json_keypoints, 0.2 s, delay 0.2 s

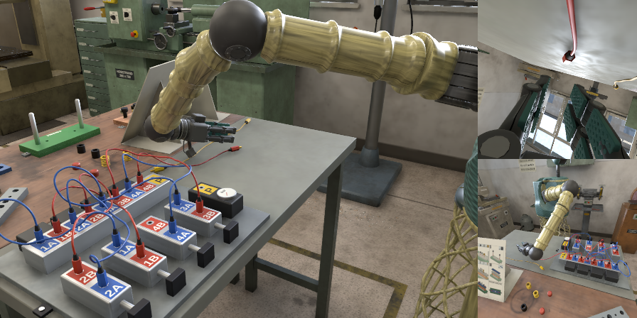R 291 -812 70, -95 14 -27, -14 -99 -2, 32. Camera 1036 171 548, -57 -71 -42, -77 63 -1
{"arm": {"points": [404.8, -828.8, 103.3, 294.2, -786.7, 70.8, 287.0, -837.8, 70.0]}}

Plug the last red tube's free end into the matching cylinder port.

{"arm": {"points": [399.5, -828.1, 94.1, 288.2, -792.0, 60.7, 282.7, -833.2, 60.2]}}
